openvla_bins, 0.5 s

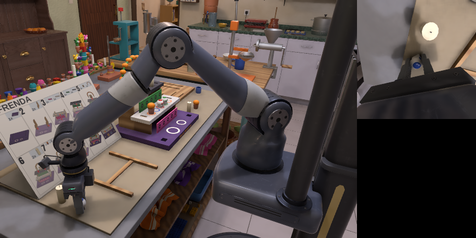R -282 248 769, -3 90 44, -16 -44 88, 29. Base. Camera 595, 4 -90 -44

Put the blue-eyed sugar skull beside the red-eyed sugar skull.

137 99 138 127 164 146 56 128 128 128
